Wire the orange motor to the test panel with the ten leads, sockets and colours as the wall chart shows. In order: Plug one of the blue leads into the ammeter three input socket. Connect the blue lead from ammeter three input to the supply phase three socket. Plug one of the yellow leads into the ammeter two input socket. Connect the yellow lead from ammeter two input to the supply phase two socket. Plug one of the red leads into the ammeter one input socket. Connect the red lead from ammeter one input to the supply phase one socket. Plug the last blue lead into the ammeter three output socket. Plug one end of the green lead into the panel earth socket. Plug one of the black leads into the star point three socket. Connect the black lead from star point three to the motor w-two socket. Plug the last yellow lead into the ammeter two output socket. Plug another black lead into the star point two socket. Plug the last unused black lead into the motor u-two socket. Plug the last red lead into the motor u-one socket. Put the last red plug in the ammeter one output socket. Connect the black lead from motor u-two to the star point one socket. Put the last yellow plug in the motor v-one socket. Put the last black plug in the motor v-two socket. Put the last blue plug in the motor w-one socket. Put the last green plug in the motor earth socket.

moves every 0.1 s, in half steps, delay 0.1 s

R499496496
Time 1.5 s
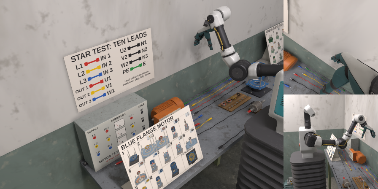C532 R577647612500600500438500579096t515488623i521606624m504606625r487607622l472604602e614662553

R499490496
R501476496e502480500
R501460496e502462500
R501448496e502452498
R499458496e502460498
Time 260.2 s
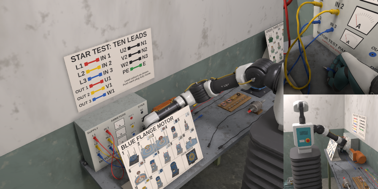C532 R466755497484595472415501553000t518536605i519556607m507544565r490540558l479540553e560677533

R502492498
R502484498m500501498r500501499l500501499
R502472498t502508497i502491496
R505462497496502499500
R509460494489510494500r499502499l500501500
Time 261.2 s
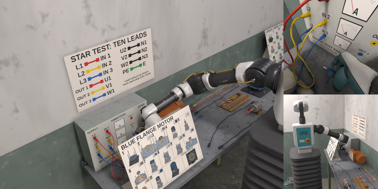C532 R469744495488590457426521564000t518536606i519555608m507545563r490543556l478542551e557667538

R515476495481526482500
R513472497484528480500
R510470500486530481500
R510468502490530482500
R509468504491532482500
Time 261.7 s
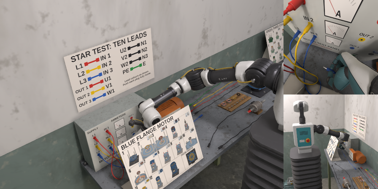C532 R472738494489584446450542575000t518536606i519555608m507545563r490543556l478542551e555662540

R507466504493534484500
R507468507495534485500
R506470509497534487500
R508472510498536489500
R508474510502536490500
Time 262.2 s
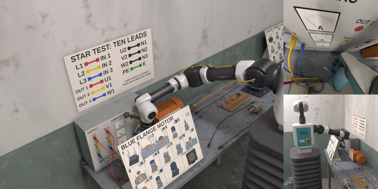C532 R473730496483582446481551584000t518536606i519555608m507545563r490543556l478542551e553657540

R508474510504536493500
R506476509505536495500
R508478510505538495500
R508480510505538495500
R508480510507538497500
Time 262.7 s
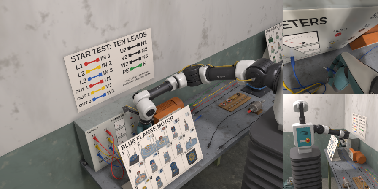C532 R475725499472585456513549586000t518536606i519555608m507545563r490543556l478542551e551656539

R508480510506538499500
R508480510506538499500
R509480508506536499500
R509482508506536501500
R509484508505538503500
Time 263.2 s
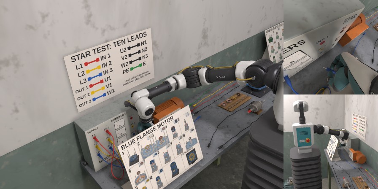C532 R476720503460587472542544580000t518536606i519555608m507545563r490543556l478542551e550657537

R509484506505538503500
R509484506507538504500
R509484504505536503500t502508496i502491494
R509486504505532503500
R507488504504522503500
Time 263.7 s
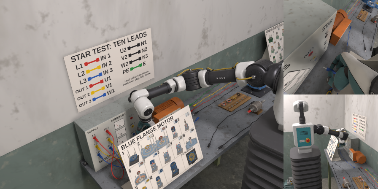C532 R477717505452587492565542564000t518536606i519555608m507545563r490543556l478542551e549660534

R506492501504514503500
hold
R502496498500502500500
hold
hold
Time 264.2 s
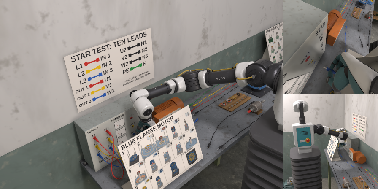C532 R478716506450587498570542558000t518536606i519555608m507545563r490543556l478542551e549660533

hold
R489508514500500502500
R477522530
R477532532497500504500
R483534521
R491534513499500504500t501510495i502489492
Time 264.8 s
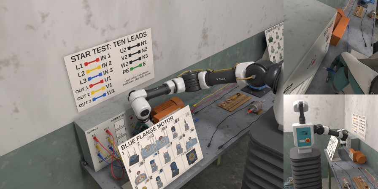C532 R474721511449586497569543558000t518536606i519555608m507545563r490543556l478542551e549661533

R496532507t501508497i502491494
R499528504500500502500
R502522502i499491493
R502514500
R502508498
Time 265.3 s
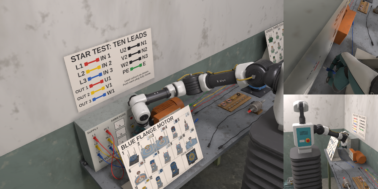C532 R472729513447585496568545557000t518536606i519555608m507545563r490543556l478542551e550665532

hold
R502498498
hold
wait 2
R500498500
R500498502
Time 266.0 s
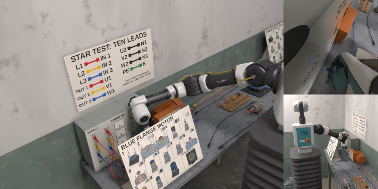C532 R472731513447585496568545557000t518536606i519555607m507545563r490543556l478542551e550666531

R497498505
R496496507
R497496505500500502500
R497496505
R497496505
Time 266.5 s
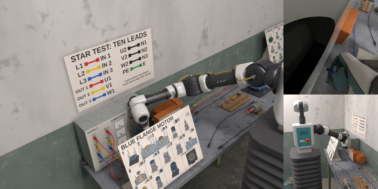C532 R471731515447585496568545557000t518536606i519555607m507545563r490543556l478542551e550666531

R497496505500498500500
R499496504
R499496504502498502500t502510495i502491494
Rt502512494i503489493
Rt502514492i503487491
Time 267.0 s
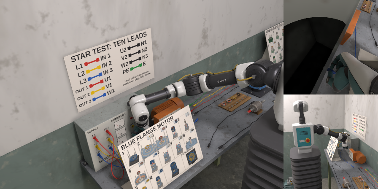C532 R471731516446584495567546559000t518536606i519555607m507545563r490543556l478542551e550665531

R500496502500500500500t502516491i503485490
Rt503518489i504484488
Rt503519488i504482487
Ri504482486
hold
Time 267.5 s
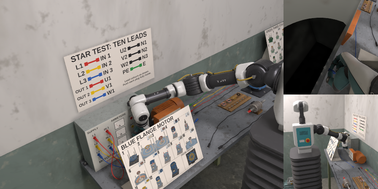C532 R470731516447584495567546559000t518536606i519555608m507545563r490543556l478542551e550665531

hold
R497496505
R494494511
R491494514500502500500
R491494516
R488494518500504500500
R486494520500504500500
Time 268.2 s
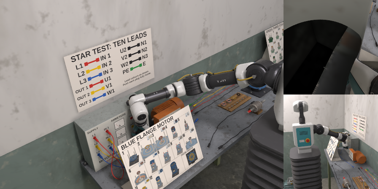C532 R469731517447585495568546558000t517537606i519555608m507545563r490543556l478542551e549665531

R488494518500504500500
R491494513500504500500
R493492513
hold
hold
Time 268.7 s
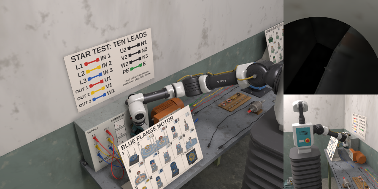C532 R468731518448585496570546555000t516537606i519556608m507545563r490543556l478542551e549666529

R494494511500502500500
R494494509
R494496511
R495496513
R495494515
R494494517
R492492517
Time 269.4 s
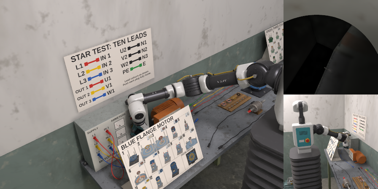C532 R468731518448585496570546554000t516537606i519556608m507545563r490543556l478542551e548666529

hold
R491492514
R491494514
hold
R492494517
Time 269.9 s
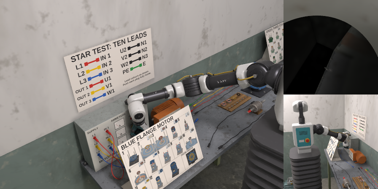C532 R468731518448585496570546554000t515537605i519556608m507545563r490543556l478542551e548666529

hold
hold
R501494504
R507496493
R508496491t505519488i504482487
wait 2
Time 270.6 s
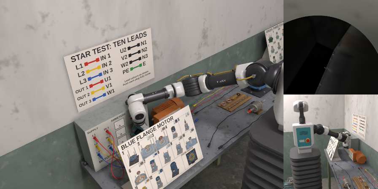C532 R468731518447585496570546554000t516537606i519556608m507545563r490543556l478542551e549666530

R501494504
R496494509
R494494511t504517489i504483488
R494494511i504482487
R496496507t504518488i504482486
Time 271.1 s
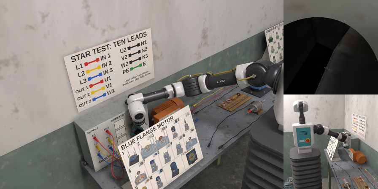C532 R468731518448585496570546554000t515537606i519556608m507545563r490543556l478542551e548666529

R500496502t503514491i503486490
R500496500t501505497i501495497
R502496498t500499500i500501500
R509490496t500496501i499503500
R516484493t500494502i499505500
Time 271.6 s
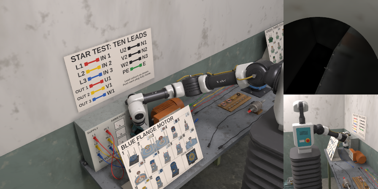C532 R468731518448585496570546554000t515536605i519556608m507545563r490543556l478542551e549666529

R525476489t501491500i498509500m500499505r500498504l501498503
R530466482t502495501i499507500m500499506r500499503l500499503
R528450471t502498500m500500506r500498507l500499504
R522440464m500500506r500500504l500499502
R516448462m500500506r500500504l501498504
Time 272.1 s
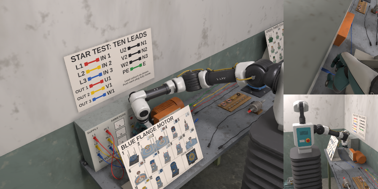C532 R474724515447585496570546555011t517528607i517565608m507544568r490541560l478541554e550660535

R512466470r500500502l501499504
R508482479r500500502
R507486487r500500502
hold
Ri500499500r500499501
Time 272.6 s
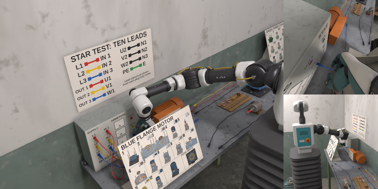C532 R476716508448585496570546554011t517529607i517566608m507544574r490541565l478539559e549658535

R502496498
hold
hold
R501484496500498500500
R501470494500494500500
R500456488500484498500
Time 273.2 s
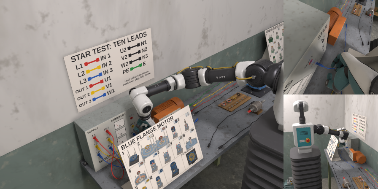C532 R476714508448585496570546555011t517529607i517565608m507544574r490540566l478539559e549657535

R502450480503472496500
R502450472503466495500
R500454469501462496500
R500460469501462496500
R500460469501462496500
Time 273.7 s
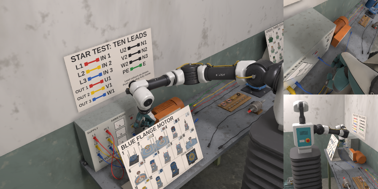C532 R476703501453587483554543572011t517529607i517565608m507544574r490540566l478539559e548652536

R500458469501462496500
R500460469500462498500
R501460467498462498500
R503460466498462498500
R503462466498462500500
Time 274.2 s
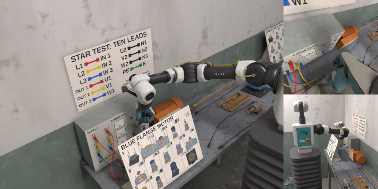C532 R476693493465588469527542587011t517529607i517565608m507544574r490540566l478539559e546650535

R503464466498462500500
R505466466496462499500
R509468465496464501500
R508474471498470502500
R507480477498478502500
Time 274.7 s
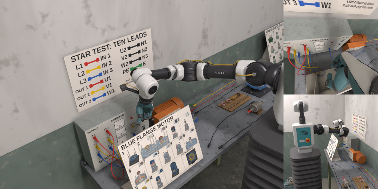C532 R478685484477587457497544590011t517529607i517565608m507544574r490540566l478539559e545648535

R505488487498488500500
R503494495
hold
hold
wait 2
B499500495
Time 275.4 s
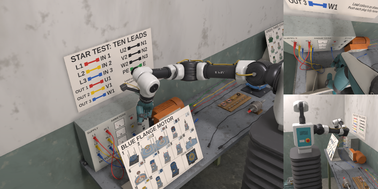C532 R479684482481587454490545589011t517529607i517565608m507544574r490540566l478539559e545647535

B498499487
B497499478
B495499469
B494499460
B493498452
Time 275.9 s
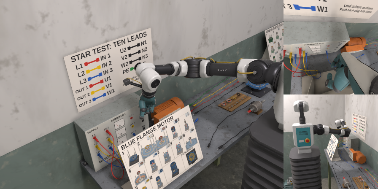C532 R482684496478587456498545589011t517529607i517565608m507544574r490540566l478539559e551647542

B492498444
B491498438
B490498431
B489498427
B488498422
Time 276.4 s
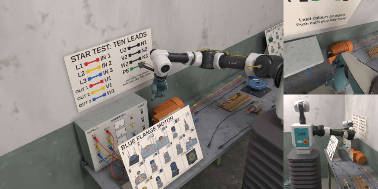C532 R499684534468587462518545588011t517529607i517565608m507544574r490540566l478539559e575647563

B488497419
B488497419
B488498418
B488498418
B488497419
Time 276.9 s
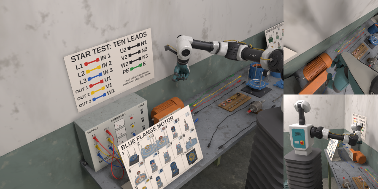C532 R535684579458587473543545578011t517529607i517565608m507544574r490540566l478539559e615647582

B488497422
B489498426
B490498429
B491498436
B491498442
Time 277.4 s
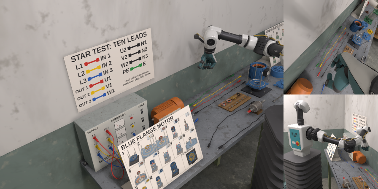C532 R578683608452587486563545563011t517529607i517565608m507544574r490540566l478539559e657647590

B492498449
B494499457
R498498498 B495499466
B496499474
B498499484
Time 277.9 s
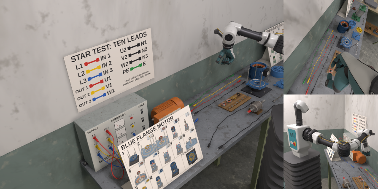C532 R607683619451587494573545552011t517529607i517565608m507544574r490540566l478539559e684647588

B499500493
hold
hold
hold
hold
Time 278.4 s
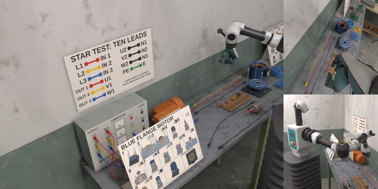C532 R610684620451587495574545551011t517529607i517565608m507544574r490540566l478539559e688647587

hold
R493504496502494500500
R484514497504488501500
R472528496508478500500
R464538497511470498500
R458544497513464498500
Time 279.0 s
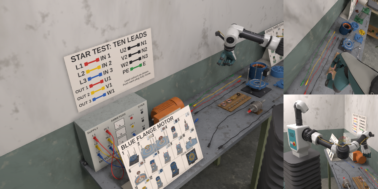C532 R606688620451587493567542560011t517529607i517565608m507544574r490540566l478539559e687651586

R456546497512464500500
R456546495514464501500
R456546495514464501500
R456546495512464500500
R456546495512464500500
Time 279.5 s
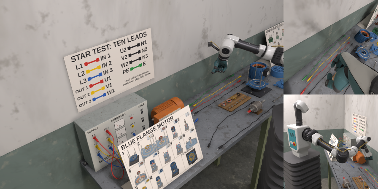C532 R595701620455588487544534583011t517529607i517565608m507544574r490540566l478539559e681663583

R456546495514464501500
R454548495515464499500
R454548495515464499500
R455548493514464501500
R455548493512464500500
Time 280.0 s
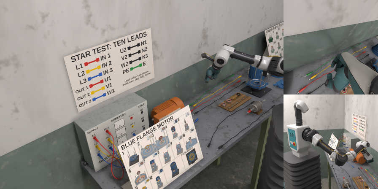C532 R583714619461591483514524596011t517529607i517565608m507544574r490540566l478539559e675674578

R455546493513466498500
R455546493515466499500
R455548493514464501500
R455550493514464501500
R453548492515464499500
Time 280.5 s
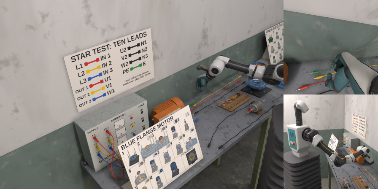C532 R571728618468593482482513597011t517529607i517565608m507544574r490540566l478539559e667683571

R453548490516466499500
R455548491516468501500
R463548492512474500500
R473546494510480500500
R485536495506488499500
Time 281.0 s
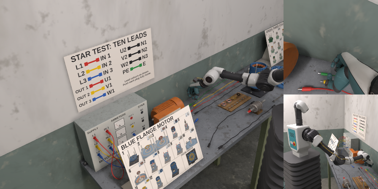C532 R560742616474595485455502589011t517529607i517565608m507544574r490540566l478539559e656688565

R495524495
R501510496
hold
hold
hold
hold
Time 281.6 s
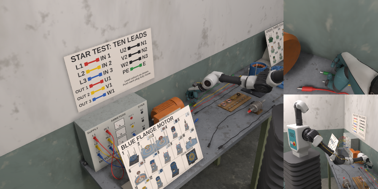C532 R559747616475596486452500588011t517529607i517565608m507544574r490540566l478539559e653689563

R497512495
R495528493502498500500
R495532493
R499522496
R501514496
